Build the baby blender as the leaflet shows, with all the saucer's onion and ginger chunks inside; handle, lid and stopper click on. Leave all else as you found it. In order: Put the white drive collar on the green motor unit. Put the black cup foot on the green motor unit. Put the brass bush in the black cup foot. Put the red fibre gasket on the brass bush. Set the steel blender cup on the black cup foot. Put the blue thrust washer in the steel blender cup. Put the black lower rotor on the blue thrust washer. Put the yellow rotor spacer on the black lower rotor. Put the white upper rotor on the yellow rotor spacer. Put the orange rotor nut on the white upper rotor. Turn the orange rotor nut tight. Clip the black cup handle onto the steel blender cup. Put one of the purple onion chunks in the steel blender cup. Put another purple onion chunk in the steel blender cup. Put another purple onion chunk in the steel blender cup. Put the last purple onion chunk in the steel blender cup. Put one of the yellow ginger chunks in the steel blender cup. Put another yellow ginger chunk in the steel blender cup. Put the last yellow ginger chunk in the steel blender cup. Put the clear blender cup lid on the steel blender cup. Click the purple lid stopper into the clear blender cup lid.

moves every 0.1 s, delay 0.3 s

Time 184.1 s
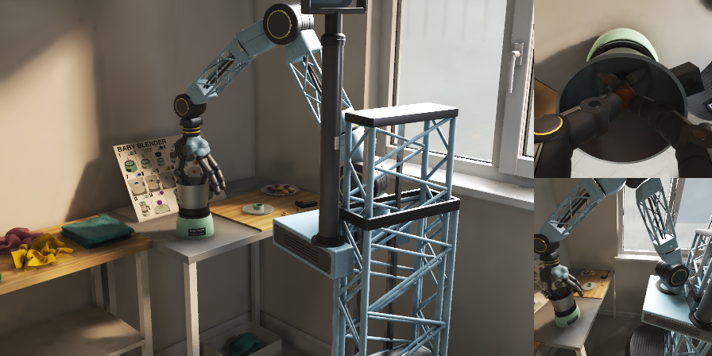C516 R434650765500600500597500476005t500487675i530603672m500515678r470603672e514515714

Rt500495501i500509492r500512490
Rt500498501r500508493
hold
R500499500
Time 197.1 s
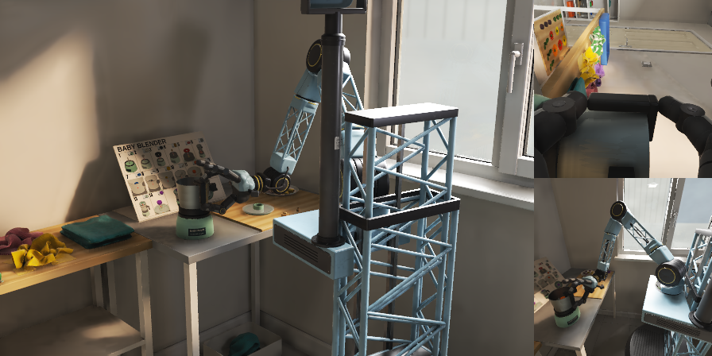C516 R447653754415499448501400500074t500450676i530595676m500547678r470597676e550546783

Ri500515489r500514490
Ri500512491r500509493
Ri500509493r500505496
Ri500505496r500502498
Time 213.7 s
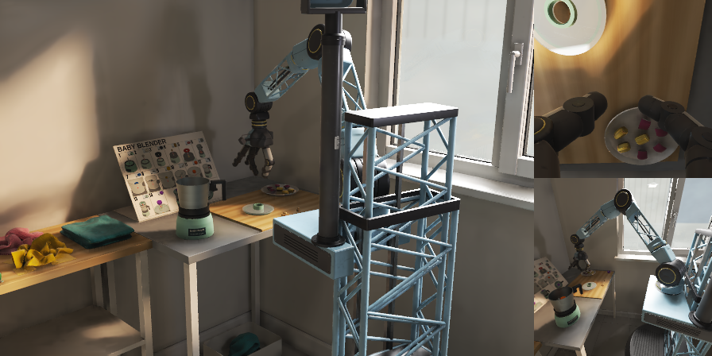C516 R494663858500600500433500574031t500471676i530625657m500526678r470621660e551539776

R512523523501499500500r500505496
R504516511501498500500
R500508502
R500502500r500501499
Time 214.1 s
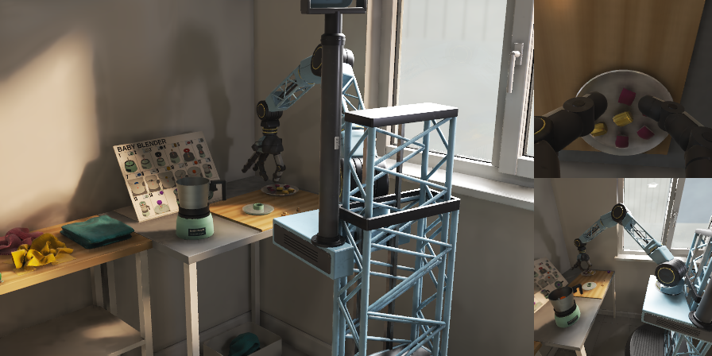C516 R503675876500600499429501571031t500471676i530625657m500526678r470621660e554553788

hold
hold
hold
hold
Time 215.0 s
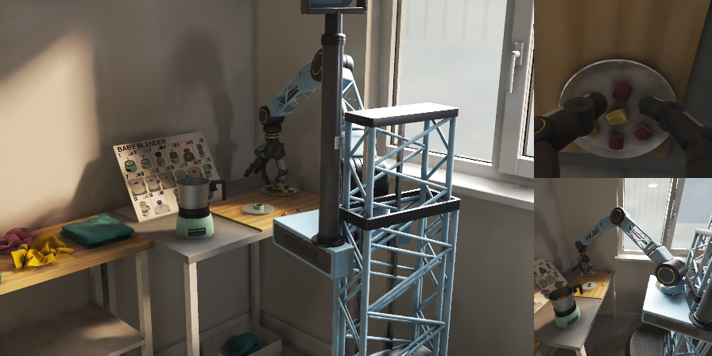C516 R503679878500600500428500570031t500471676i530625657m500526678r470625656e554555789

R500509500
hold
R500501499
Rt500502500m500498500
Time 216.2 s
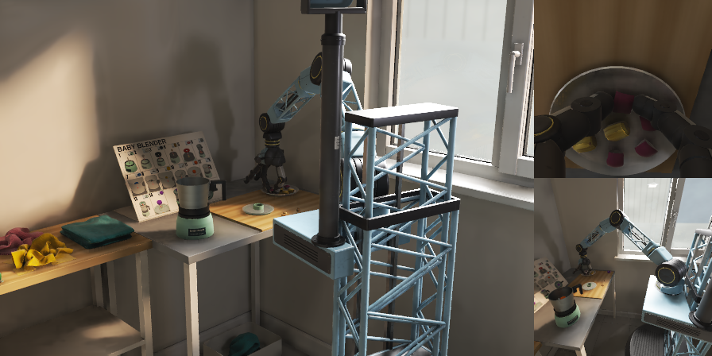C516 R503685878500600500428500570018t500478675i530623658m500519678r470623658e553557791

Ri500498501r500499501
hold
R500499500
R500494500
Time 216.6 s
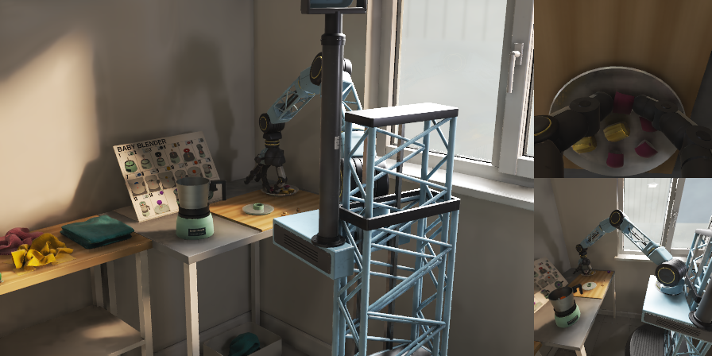C516 R503685878500600500428500570018t500478675i530621661m500519678r470620661e553557791

R500486500r500499501
R500473500
R499462500
R498456497
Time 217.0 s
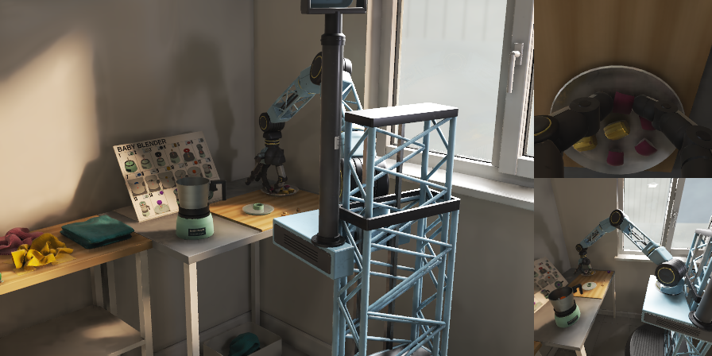C516 R504683877500600500428500570018t500478675i530616664m500519678r470620661e553556790

R495455491
R486458477e501473478
R476463462
R469469452
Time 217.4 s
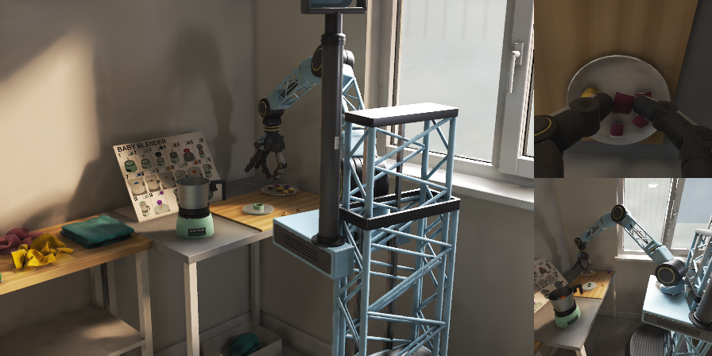C516 R502666876500600501428500569018t500478675i530616665m500519678r470619662e554547784

R466474448
R466478446
R466481445499499500500
R465483444
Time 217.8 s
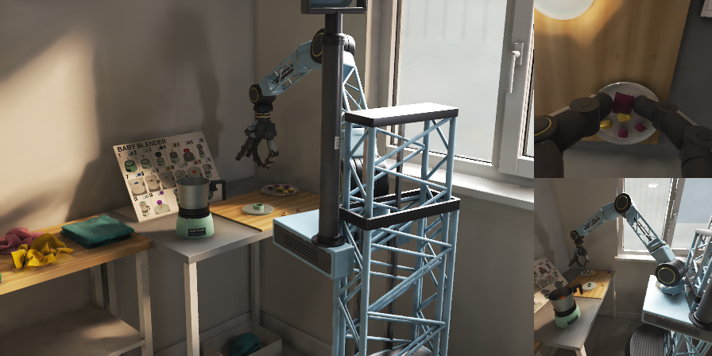C516 R489651854500600501428499569018t500478675i530616665m500519678r470619662e551534771

R465485444
R465486445e492483474
R465487445
R465487445
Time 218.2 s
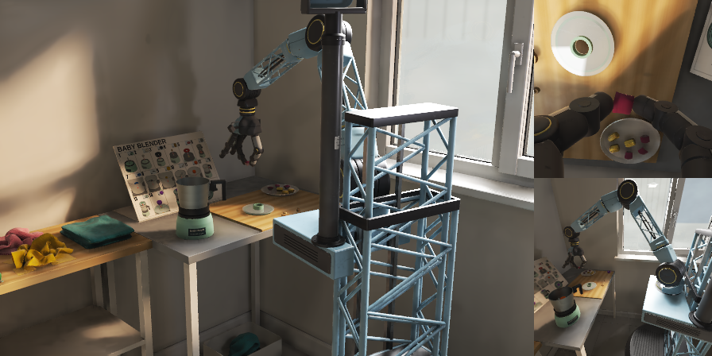C516 R476644833500600501427500569018t500478675i530616665m500519678r470619662e546523757

R465488444
R464488444
R465488444
R465489444499499500500
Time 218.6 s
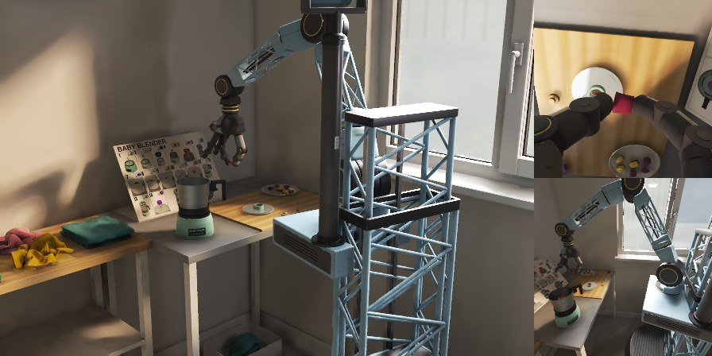C516 R461639810500600501427500569018t500478675i530616665m500519678r470619662e542517746

R465490444
R464492444
R464494444e488498487
R468499449
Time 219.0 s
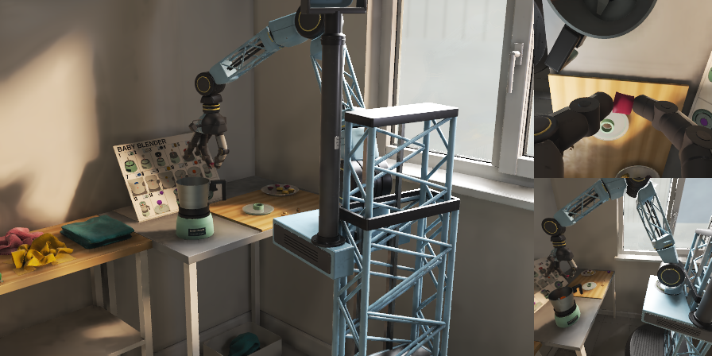C516 R444634782500600500427500568018t500478675i530616665m500519678r470619662e537514736

R474505458
R483509473
R492511487500499501500
R498507497
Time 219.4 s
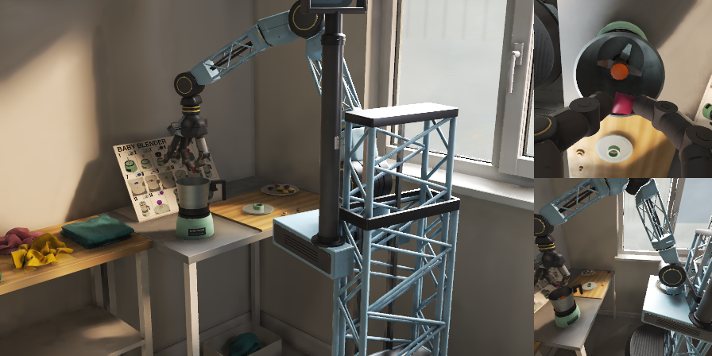C516 R432634764501600500427500568018t500478675i530616665m500519678r470619662e530513731

R500502500
hold
hold
R500504501
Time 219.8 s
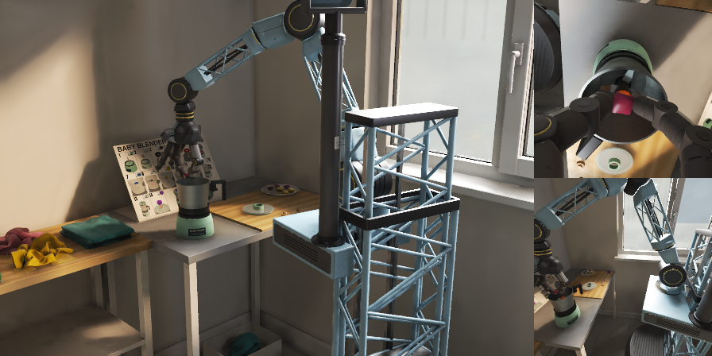C516 R430637760500600500426500568018t500478675i530616665m500519678r470619662e529514731

R500508500
R500513500
R500516500i500505496
R500515501i500502499m500499500
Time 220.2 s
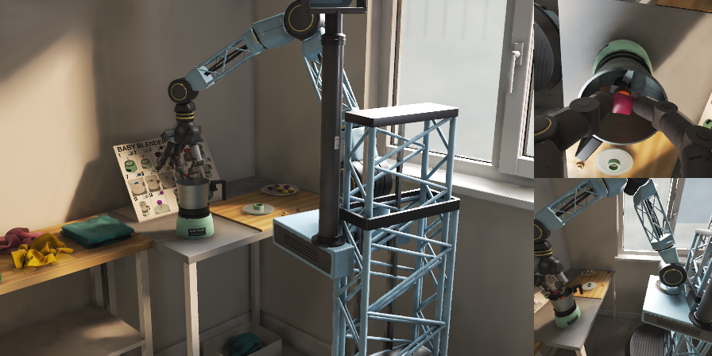C516 R430638761500600500426500568018t500478675i530616665m500519678r470619662e528514732

R500510501t500499500i500500501m500501500
R500504500i500499501
Rt500498500m500501500
Rt500498500m500502500
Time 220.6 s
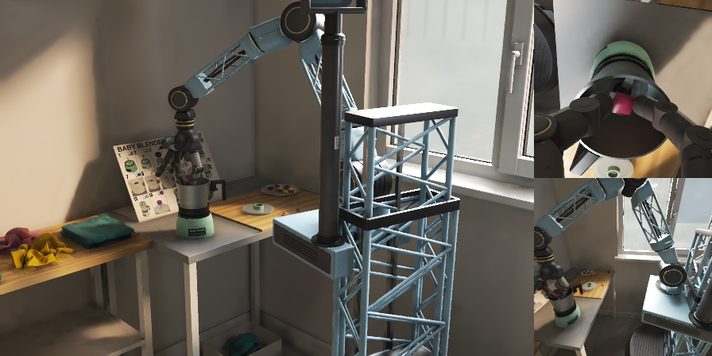C516 R430644761500600500426500568019t500478675i530617663m500520678r470619662e526516734

Rt500497500i500503497m500504500r500501499
Ri500506495r500503497
Rr500504496
Rt500499500i500509492r500504496
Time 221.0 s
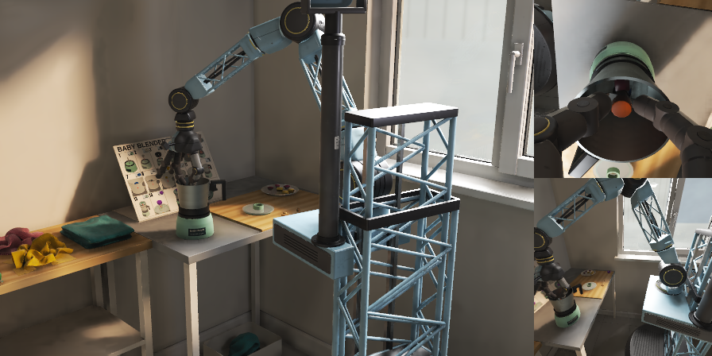C516 R430645761500600500426500568023t500475675i530615665m500522678r470619662e526516734

Ri500505496r500503497
Rt500499500i500505496r500502498
Ri500505496
R501495500i500504496
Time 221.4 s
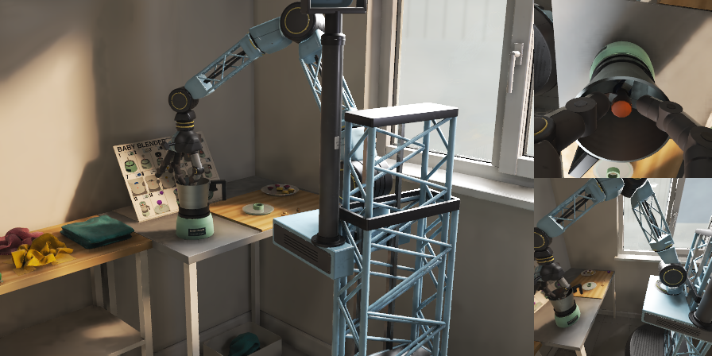C516 R430645761500600500426500568027t500474676i530619662m500524678r470623658e526516734

R501489500i500503497
R500481500
R500476500
R504480505
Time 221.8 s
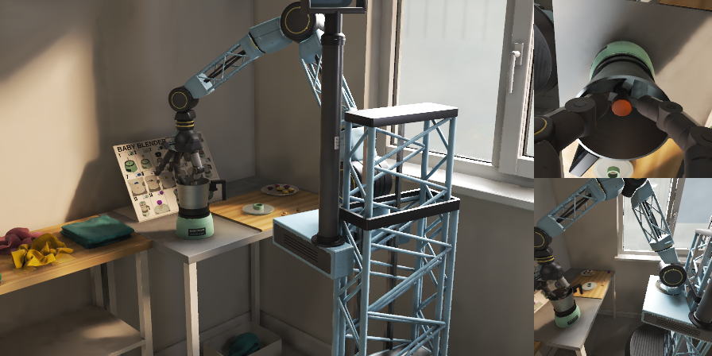C516 R430641761500600500426500568028t500473676i530624658m500524678r470624657e527515733

R509488513
R518497527
R526503538
R532507546
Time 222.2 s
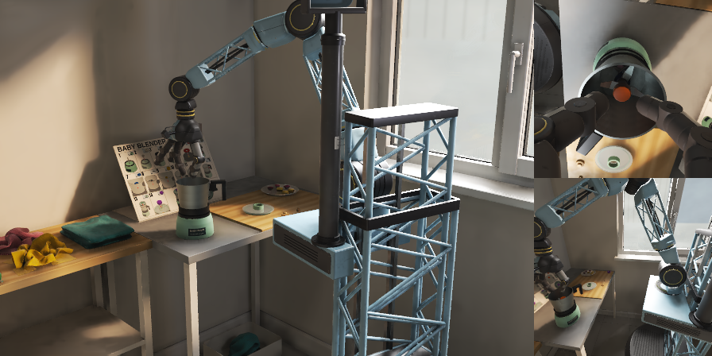C516 R432634763499600500426499568028t500473676i530624657m500524678r470624657e530513730

R535509550500501500500e515504518
R536511552
R537512553
R536512552
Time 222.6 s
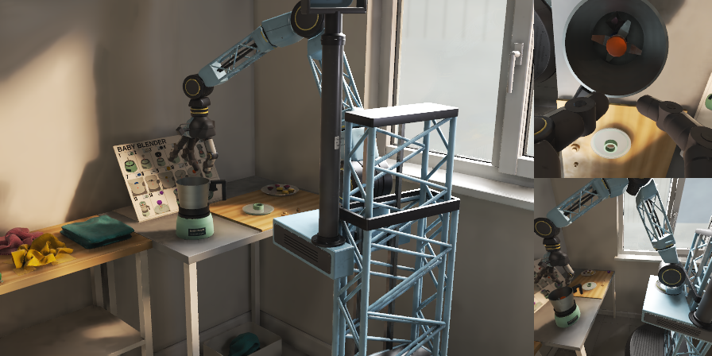C516 R444637781500600500427500568028t500473676i530624657m500524678r470624657e536514735

R536513552500501499500
R536513553
R536513553
R536513552
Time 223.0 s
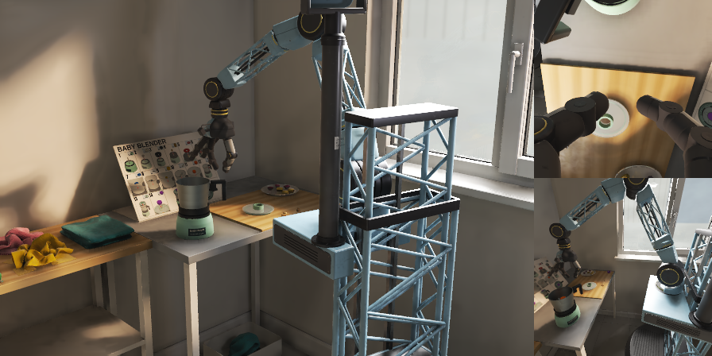C516 R459642804500600500427500569028t500473676i530624657m500524678r470624657e541517744

R536514551e514514527
R535514552
R536514552
R536514552
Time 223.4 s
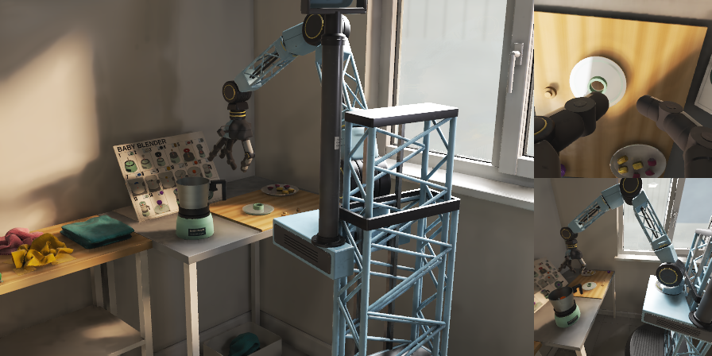C516 R475648826500600499427501569028t500473676i530625657m500524678r470624657e546522755

R535514551
R535515552501501500500
R535515551
R535517551
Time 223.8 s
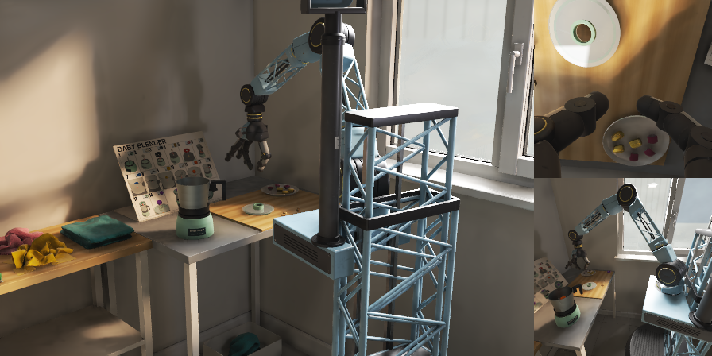C516 R492655851500600499428500569028t500473676i530625657m500524678r470624657e552530767

R535519551e514531530
R534521550e514534531
R534524549
R530527543
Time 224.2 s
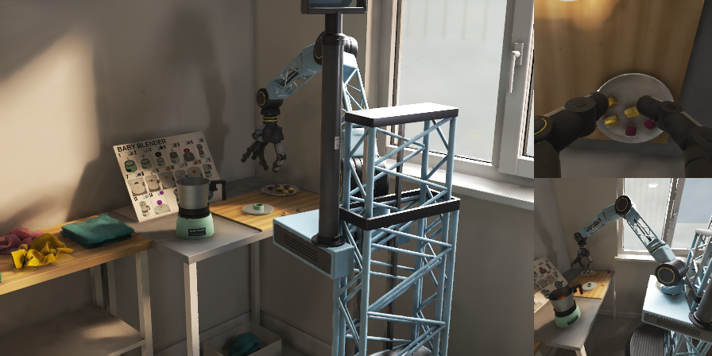C516 R505661871500600499428500569028t500473676i530625657m500524678r470624657e557542780

R523530535
R514526522
R506519510
R501510502
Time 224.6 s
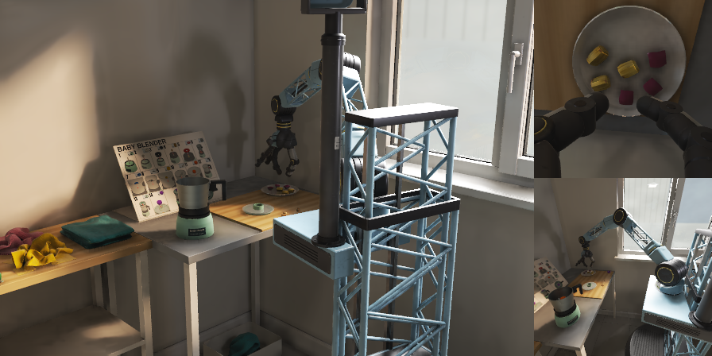C516 R518672889500600499428500570028t500473676i530625657m500524678r470624657e561558792

hold
R500501499
hold
hold
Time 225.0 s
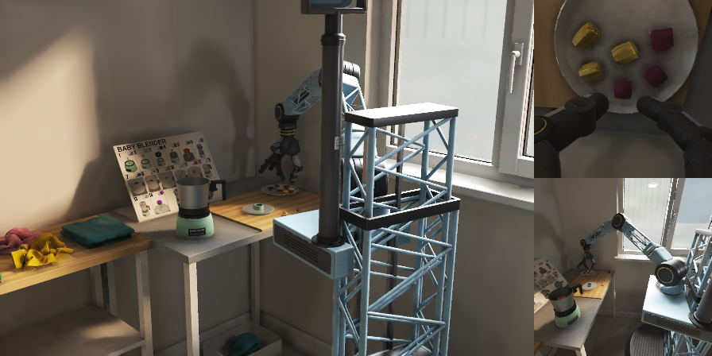C516 R519678892500600500428500570028t500473676i530625657m500524678r470624657e561562794

R499503500
R499507499
R500513499
R500516499500501500500
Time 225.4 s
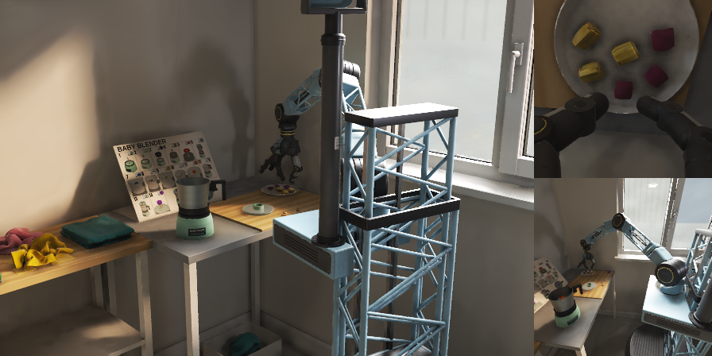C516 R519678892500600500428500570028t500473676i530625657m500524678r470624657e561562794

R500515499
R499510499500500500500
R500505500
hold
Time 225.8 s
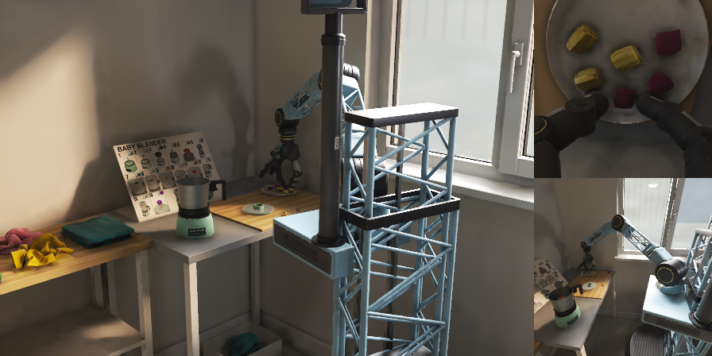C516 R519684891500600500429500570028t500473676i530625657m500524678r470624657e560564796

R500501500
Rt500502500m500498500
Rt500505500m500495500
Rt500509500m500491500
Rt500504500m500497500
Rt500501500i500498502m500499500r500500501
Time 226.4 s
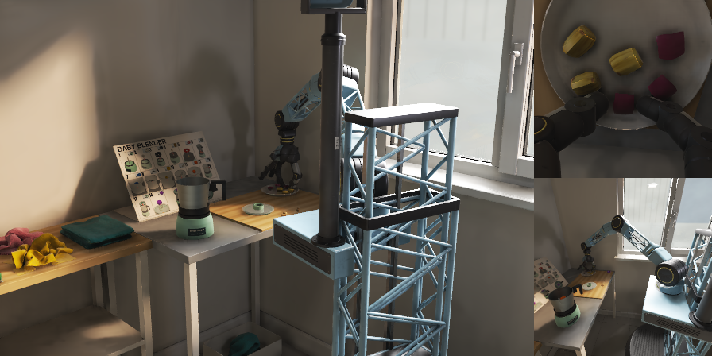C516 R519685891500600500429500570025t500474675i530625657m500523678r470624657e560565796

Ri500496503r500499501
Rt500501500i500496504m500498500r500497503
Ri500496503r500495504
hold
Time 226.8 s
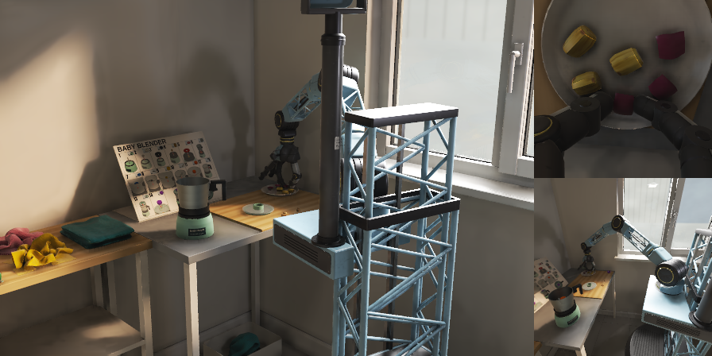C516 R519685891500600500429500570018t500478676i530624658m500519678r470625656e560565796

R500499500i500499500r500497503
R500494500
R500487499
R499480498m500497499r500500499
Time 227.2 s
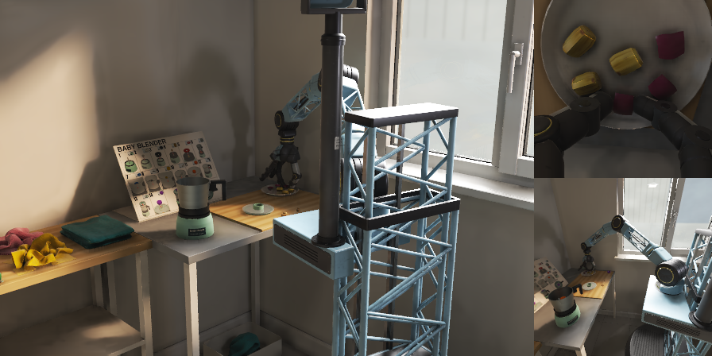C516 R519685891500600500429500570018t500478676i530616664m500519678r470620660e560565796

R496478495500499500500t500502499r500502498
R489478485r500501499
R481478472m500498499r500499501
R472476459500499500500e495466477
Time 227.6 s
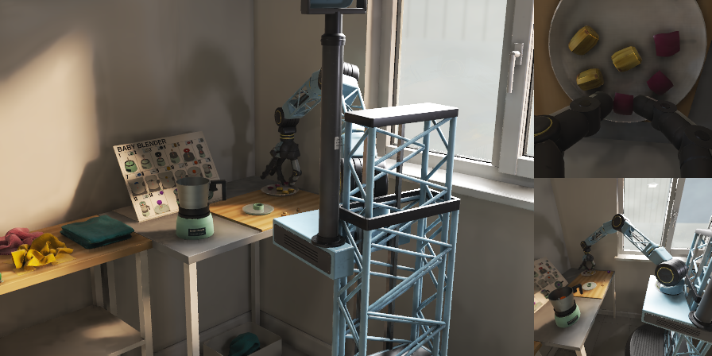C516 R519678891500600500428500570018t500478676i530615665m500519678r470619661e560561794

R466476451500497500500
R465476447499496500500
R464477446499496500500
R464477447499497500500
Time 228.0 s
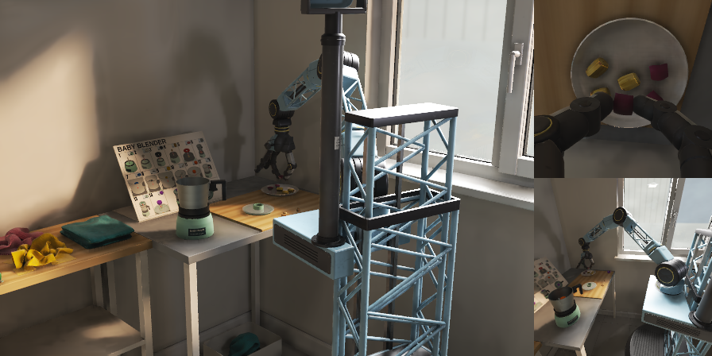C516 R508669875500600501427499568017t500478676i530615665m500519678r470619662e558547784

R464478447499497500500
R463479446499497500500
R463479446499497500500e490478471
R463479447499497500500e491480472
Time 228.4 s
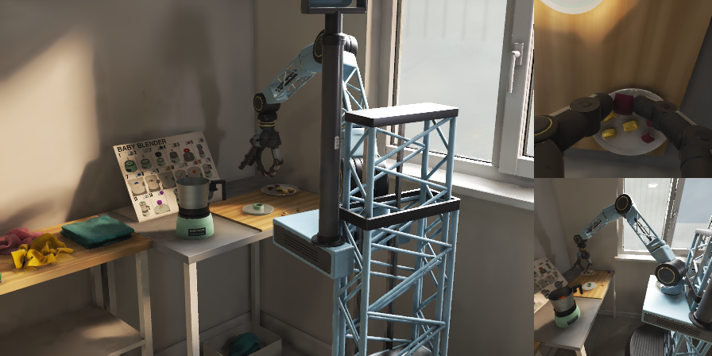C516 R494660855500600501424499565017t500478676i530615665m500519678r470619662e552533770

R464479447499497500500e490482472
R463479447e489483472
R463479447499498500500e489484473
R463480447499497500500e489486474
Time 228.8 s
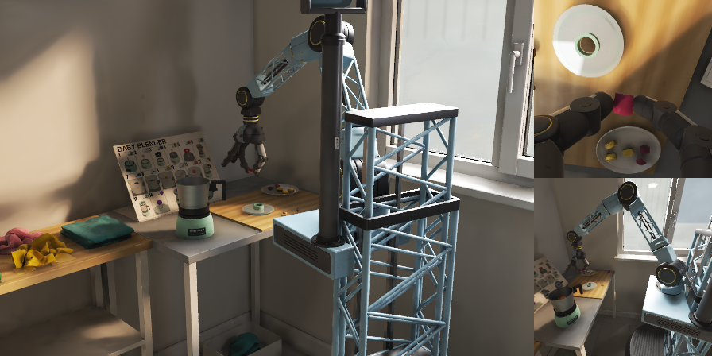C516 R479651832500600501421500561017t500478676i530615665m500519678r470619662e548523757

R463480446499496500500e490488475
R463481445499495500500
R464482446499495500500
R463485446
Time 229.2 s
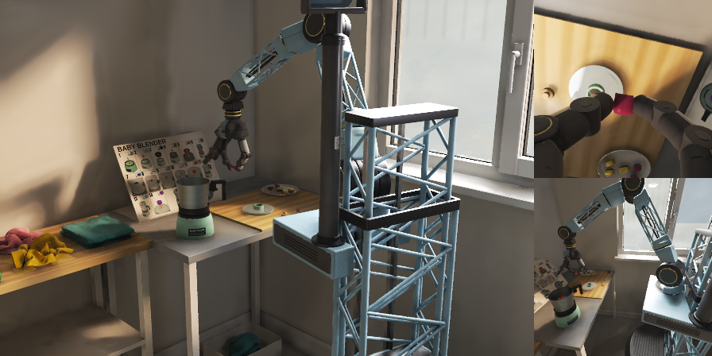C516 R463643809500600500418500558017t500478676i530615665m500519678r470619662e543517746

R463488448500498500500
R467492452500498500500
R474498461
R484506477
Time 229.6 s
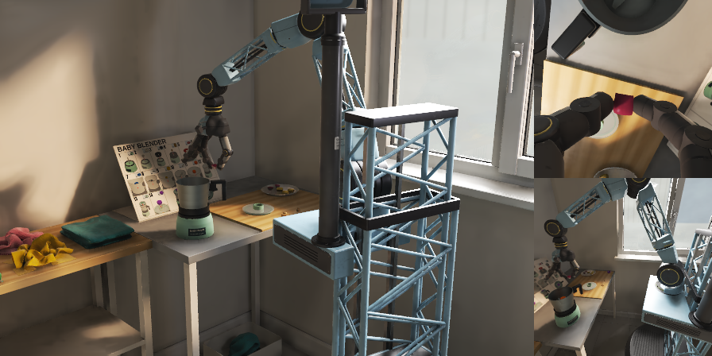C516 R447636785500600500415500553017t500478676i530615665m500519678r470619662e538514736

R493510490499499501500
R498507498
hold
hold
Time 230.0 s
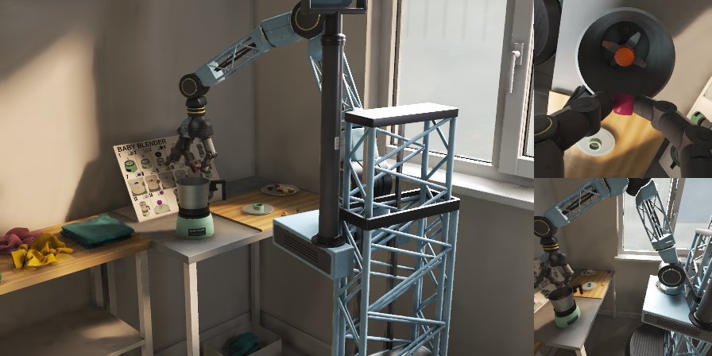C516 R438636771501600501414500552017t500478676i530615665m500519678r470619662e533514734

R501507500
R501514499t500501500i500505496
R500518499i500502499m500499500
R500516500t500499500i500500501m500501500
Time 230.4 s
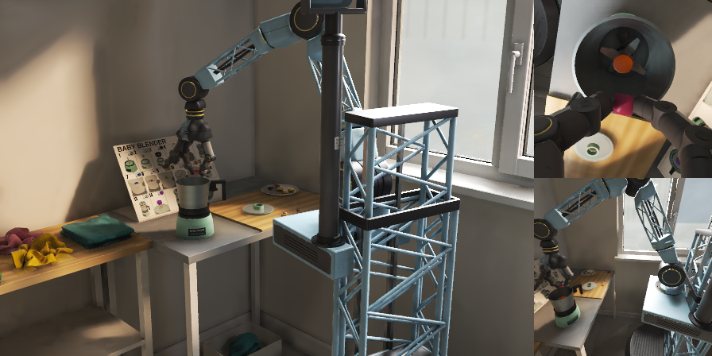C516 R437637771500600500414500551017t500478676i530615665m500519678r470619662e533514735

R500510500
Rt500499500i500499501m500501500
Rt500498500m500501500
Rt500497500m500503500
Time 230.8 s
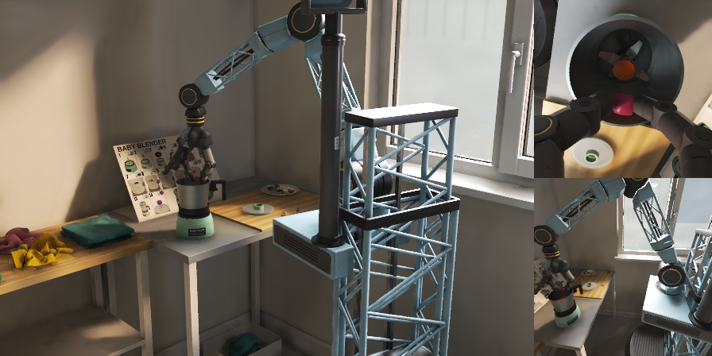C516 R437644771500600500414500551019t500477676i530616665m500520678r470619662e531516737

Ri500502498m500503500r500501499
Ri500506495m500503500r500504497
Ri500507494r500505496
Ri500507494
